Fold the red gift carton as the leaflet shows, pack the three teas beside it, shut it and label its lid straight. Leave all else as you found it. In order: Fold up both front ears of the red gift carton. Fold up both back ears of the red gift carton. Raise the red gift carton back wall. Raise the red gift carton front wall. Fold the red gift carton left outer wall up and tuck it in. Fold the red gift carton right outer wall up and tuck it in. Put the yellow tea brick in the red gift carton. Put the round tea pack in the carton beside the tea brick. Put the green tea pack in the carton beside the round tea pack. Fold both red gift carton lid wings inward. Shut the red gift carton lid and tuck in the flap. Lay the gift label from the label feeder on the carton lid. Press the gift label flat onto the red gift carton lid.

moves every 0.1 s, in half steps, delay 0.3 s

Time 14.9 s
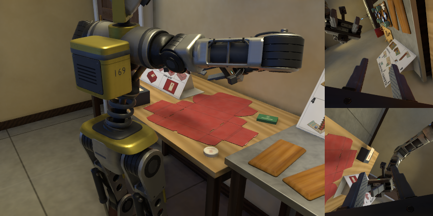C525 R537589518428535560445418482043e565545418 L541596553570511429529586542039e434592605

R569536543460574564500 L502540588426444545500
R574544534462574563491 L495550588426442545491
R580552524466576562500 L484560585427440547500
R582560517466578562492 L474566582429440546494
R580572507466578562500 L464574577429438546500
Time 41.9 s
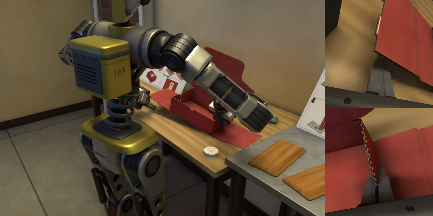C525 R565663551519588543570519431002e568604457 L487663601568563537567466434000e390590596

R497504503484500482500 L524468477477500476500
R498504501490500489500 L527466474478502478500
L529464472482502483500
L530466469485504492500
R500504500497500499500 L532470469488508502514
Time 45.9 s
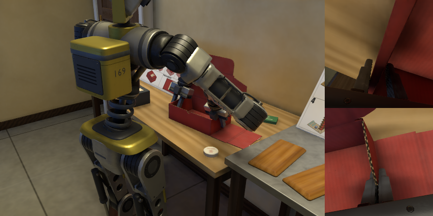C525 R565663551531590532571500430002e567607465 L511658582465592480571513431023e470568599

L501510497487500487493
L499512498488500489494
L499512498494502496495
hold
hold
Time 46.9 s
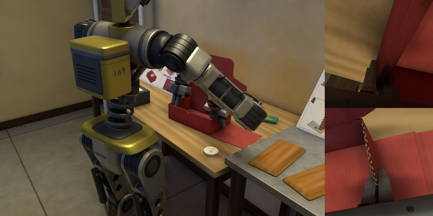C525 R565663551531590531571500430002e567606465 L510658583472592473571501430009e465569602

L497540497
L497538497498498501507
L495540497
L492538496495498504500
L492534494
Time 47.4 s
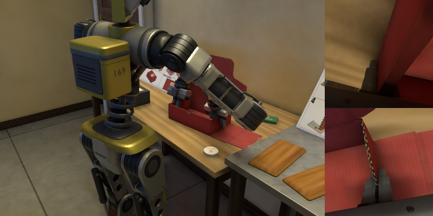C525 R565663551531590531571500430002e567606465 L511663583473593474571500429010e465572601

hold
hold
R500502500500498500518 L491520492490496508490
R500492500498498501500 L491510492e503510495
R497460497496500506500 L489508493
R491426492491500511500 L489508493490500509500
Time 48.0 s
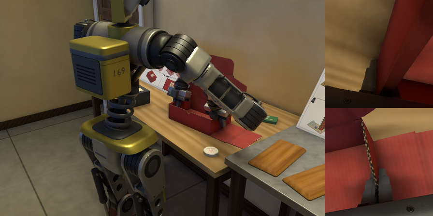C525 R565663551531590531571500430002e566606465 L511664584476594477571501429010e465572601

R487412487487500513500
R486414483485500513494 L487510494
R474430458487500517500e523470493 L481510500
R464450430489500518488 L475510508
R470478409495500516500 L471510514
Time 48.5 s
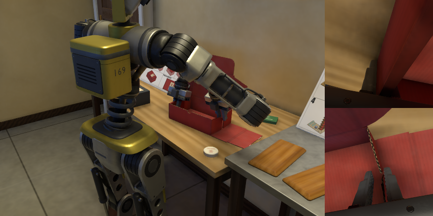C525 R563650549525593526571500430020e570602466 L511664583476594475571500430009e465571602

R483504404501498516493 L471510516
R497530406505500515500 L473510513491496505500
R505548414513500513500 L478510509489496504500
R510566436528504501500 L485510505485496501500
R511574456543510490500 L486510502485496499500
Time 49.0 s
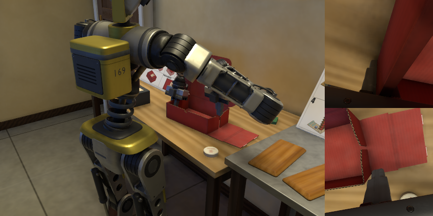C525 R557640531511597521572507430000e573594451 L508663586475594475570500429009e462571603

R506564473545510483500 L488510502485496499500
R501546485542508482500 L489510499485496501500
R502536493540510481500e455526460 L491510499485496501500
R501530497539512479500e429554452 L491510499485496499500
R504524499539514477500e400570446 L489510499485496499500
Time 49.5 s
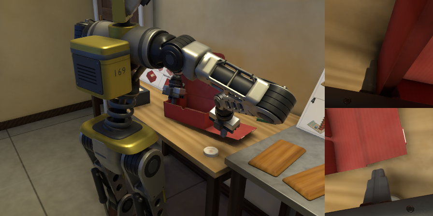C525 R559656515514588545568524431000e568580426 L506663588481593469570491429009e457572606

R515516508527512481500e410564462 L489510499488498502500
R530510522511506490500e458544495 L491510499
R542504537e505526522 L491510499494496506500
R543502543e523518532
R531500532e519512525 L491510499
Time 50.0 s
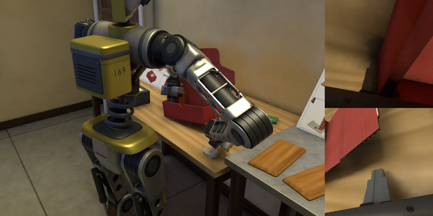C525 R560663514534564569567535434000e550592414 L506663588487592463569481430009e453573607

R514500517e508506512
Re503500503
hold
R500500500
R496492506506500506500 L491510499498498513500
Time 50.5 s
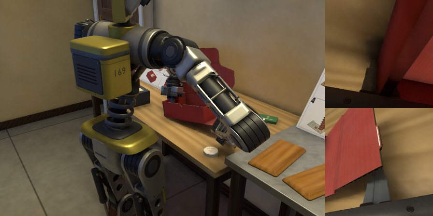C525 R568663522535563569567535435000e552596420 L506663588488592463569481430009e452573608

R487478513516500516500 L492510496504498520500
R481470519522500522500 L492512496510496524500e542496482
R478468524522500522500 L491510497511496526500
R475468527521500520500 L491510499507498523500
R474464530519500519500 L489512499503498516500
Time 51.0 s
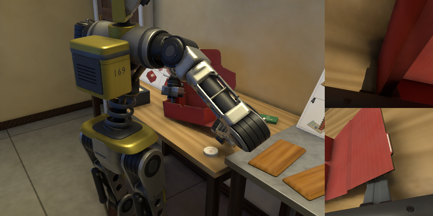C525 R567661523532561573565542437000e552595419 L506663588485593466570486430009e455573607

R470466529512498517500
R468468531502494514514
R472470530493488511509
R480466528487484511515
R489464525481482513500
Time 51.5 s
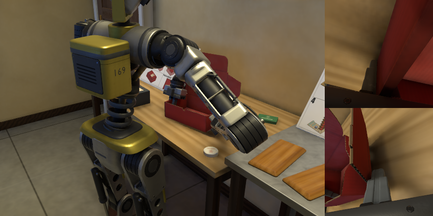C525 R560652530521553582555563446000e551595418 L506663587477594474571498430009e460570605

R495464523479480513518
R494472521478478516500
R490484520477478520516
R486492521478478522500
R482496523478476524513
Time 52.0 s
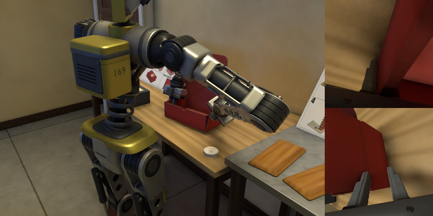C525 R555643537504564577556562445034e567585428 L506663588477594474571498430009e460570605

R477502526478474524500
R471510533480476521505
R469522535482478521500
R471532533483482518500
R475534525480486511500
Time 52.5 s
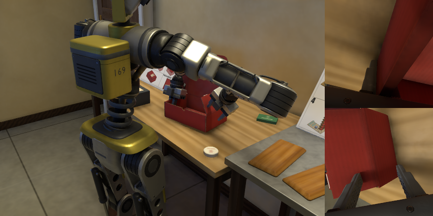C525 R552641542476576560557561445062e575583439 L506663588477594474571498430009e460570605

R480530517475488500500
R489524512470492491500
R494520508466494486497
R497520505465496482500
R497520503465496482496
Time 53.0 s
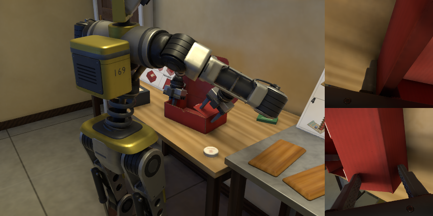C525 R545647548458582540559557443067e576591456 L506664588476594476571500429009e461570604

R499522503463498483500
R499522503463498485494
R502524499463498485500
R502526499465498488494
R504530494463498491500
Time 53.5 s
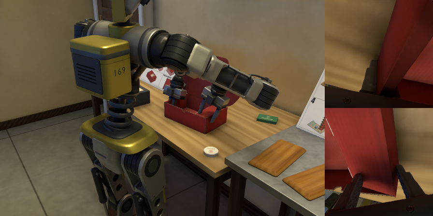C525 R545651549470595509569528433060e576592474 L506664588476594476571500429009e461570604

R504532494462500494490e478502566
R509528489464502493500
R510524491468502494490
R511518490479500494486
R508512491491500497490
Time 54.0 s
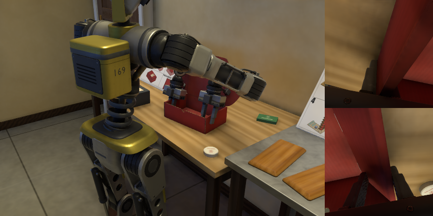C525 R546656547481595476571496430040e572592491 L506664588476594476571500430009e460570605

R509508489493500498490
R511506484492500496490
R511504484492500494490
R508506487492500494490
R504510492495500497490
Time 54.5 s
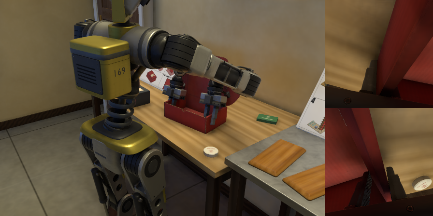C525 R548658546482592464571487430027e570592496 L506664588476594476572500431009e460570605

R501512496501500504491
R497516499508500510493
R497518499513500513494
R497518499508500510495
R499518498501500502495
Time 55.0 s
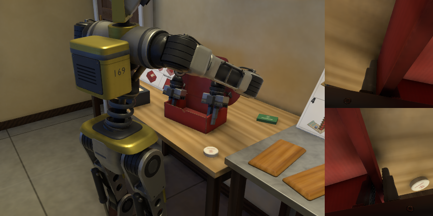C525 R550657545479592466571490430013e571592494 L506664588477594476572500430009e460570605

hold
hold
R499526498500500500507
R497534499
R499542496
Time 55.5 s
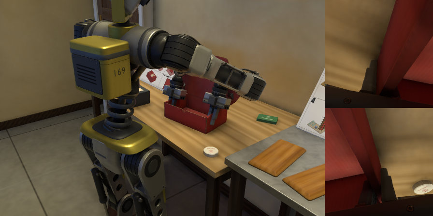C525 R549657545473592472572500430008e572592490 L506664588477594476572500430009e460570605

R499548496499502503507
R497546497
R496542495
R496542495
R496542495
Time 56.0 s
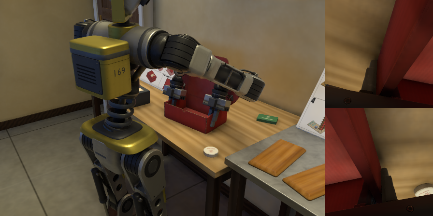C525 R549660545473592473572500430009e572594490 L506664588477594476572500430009e460570605

R496540493497500503507
hold
hold
hold
R492524490492500509514 L494500496490500509515
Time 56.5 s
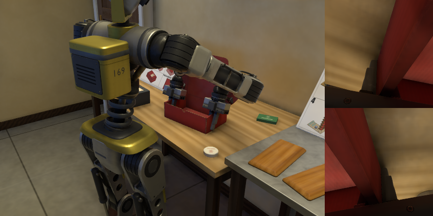C525 R550664546476594475572500430010e571595490 L506664588477594476572500430009e461570604

R493512492492500507516 L494490496492500509516
R495484491498500501500 L497466497500500500500
R499454496506502494500 L503444503510500491500
R503430503515502487500e526466477 L506430506516500484500
R506424506518500484500 L506432506517500482503
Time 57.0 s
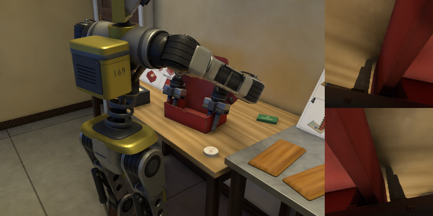C525 R550664546476594476572500430025e571595490 L505663588475593475572500430025e460570605

R507424508517500482500 L507434508517500482500e470432512
R507428508516500484503 L506438506516500484500
R505456503510500491500 L505462503511500490500
R502486499503500497500 L503486501
hold
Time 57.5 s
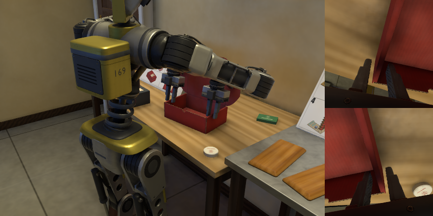C525 R551647546488599488572500430025e577587484 L507646589488599488572500430028e453554609

R501502502500500500500
hold
hold
R536484467 L464490533500484500500
R572466436497502499500 L429480565502468499513
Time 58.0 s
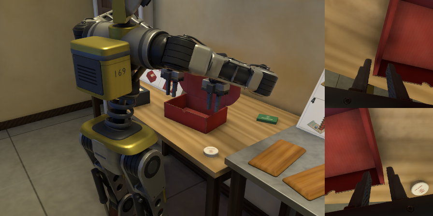C525 R551641547493599493572500430028e578585482 L507641590493599493572500430028e451550610

R590460420 L411478582504454499500e384494524
R590466420 L411484582504446499525
R592470421501500502500 L411492582504440501500e388510505
R586472428501498502500 L410498580506436500512e394520497
R555482455 L408502579506432500500e402516490
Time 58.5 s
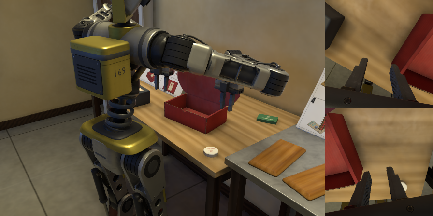C525 R566635534493599492571499430028e582580470 L493637603495600493587501451054e436548613

R520494483 L409506581506432500510e413514484
L409510581504434501500
L408512579504436501506
L407512575504438501500
L407514575504444501500
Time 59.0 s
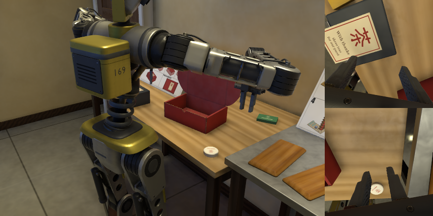C525 R580630522492599493572500430028e582573454 L469637624499600496600501509077e408551612

L407516575504452501500
L411516569504462501500
L445510543503478501500
L480502515
L501498502
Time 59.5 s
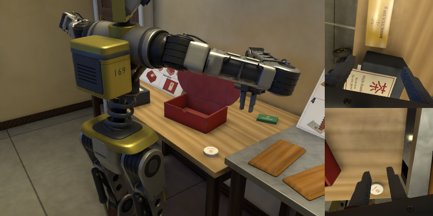C525 R580630522493599492572500430028e582573454 L444641645500600499582500557083e392556606

hold
hold
hold
L504500499
R498498501
hold
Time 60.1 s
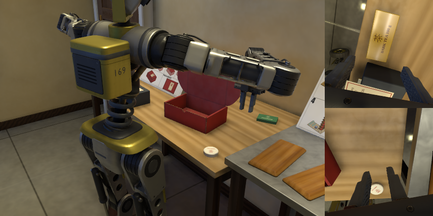C525 R580630522493599492572500430028e582573454 L439642648500600500578500562083e390556605

R500500500
hold
hold
L487534517
L475568532
L473588534
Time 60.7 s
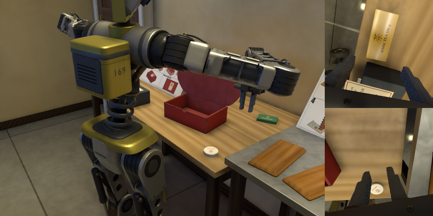C525 R580630522493599492572500430028e582573454 L440642648500600500578500562083e390556605

L480586528500502500500
L488572514
L496554506
L498530501
L500510500
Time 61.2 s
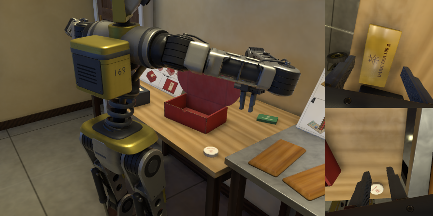C525 R580630522493599492572500430028e582573454 L434660655500600500579501562083e397563608

hold
L502498499500500500468
L500500500
hold
hold
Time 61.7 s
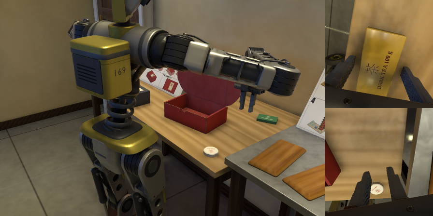C525 R580630522493599492572500430028e582573454 L434665655500600500579500562083e401566609

L500500500500500500490
L500500500502500499490
L500500500502500499490
hold
hold
L500472500
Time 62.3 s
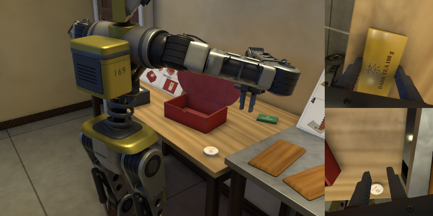C525 R580630522493599492572500430028e582573454 L434665655500600500579500562057e400566609

L501440502500504500500
L504406507501512502500e470460491
L512390504501518504500e472456490
L531396479504524507500e473462490
L552418447506526511500e487470492
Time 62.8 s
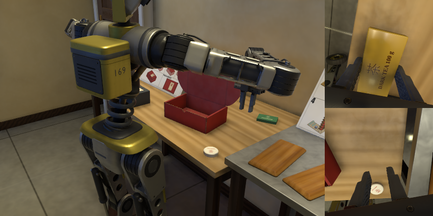C525 R580630522493599492572500430028e582573454 L434657655500600501580500560057e397564608

L568446425507528515500e503480501
L575464414507532515500e520482508
L578476411504536513500
L583482412502538512500
R500498500 L588486414499540511500
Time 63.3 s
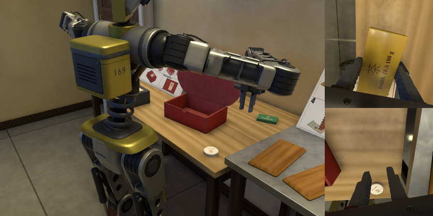C525 R580630522493599492572500430028e582573454 L446635644491599507592505540057e393555606

L593488417497542509500e584484525
L595490418494546506500e591484521
L601490423490548501500e591486514
L604492426487550498500
L607492429486550496500
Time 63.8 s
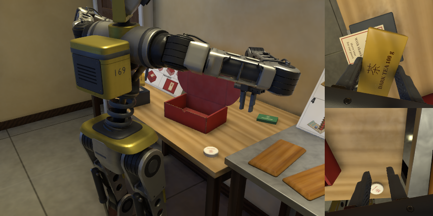C525 R580630522493599492572500430028e582573454 L470631621485598512599515504057e408551612

L607494429487550492500
L608496433486548490500e590508492
L611502434486546490500e590508485
Re500498500 L610508437489542491500
L603526441493534492500
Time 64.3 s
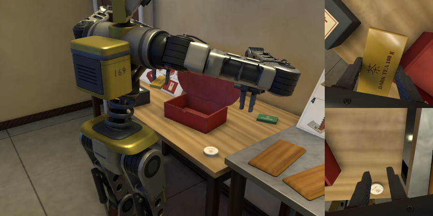C525 R580630522493599492572500430028e582573454 L498629602493600506590509458057e433550614

L591540451496526493500
L553534470499516496500
L518512492
L501500502
hold
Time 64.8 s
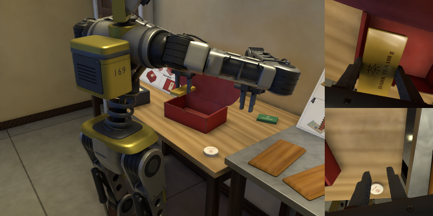C525 R580630522493599492572500430028e582573454 L524635586500600500572500431057e457556607

hold
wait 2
L497498503
hold
L500500500
hold
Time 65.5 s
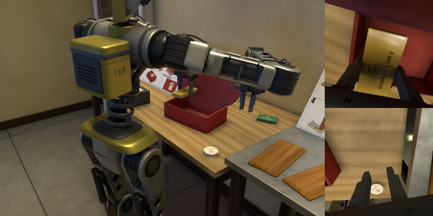C525 R580630522493599492572500430028e582573454 L525636586500600500572500430057e460557606

hold
L499536503
L497572503500498500500
L496588501
L500582500
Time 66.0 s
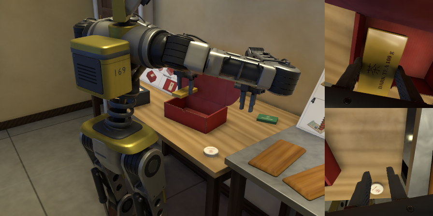C525 R580630522493599492572500430028e582573454 L525636587500600500572500430057e459557606

L500578500e513540487
L500570500
L501552502
L498532501
L498514501
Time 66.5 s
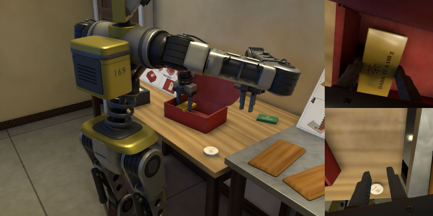C525 R580630522493599492572500430028e582573454 L524658587500600500572500431057e462569604

L499504498500500500514
L500500500500500500511
L500500500
hold
hold
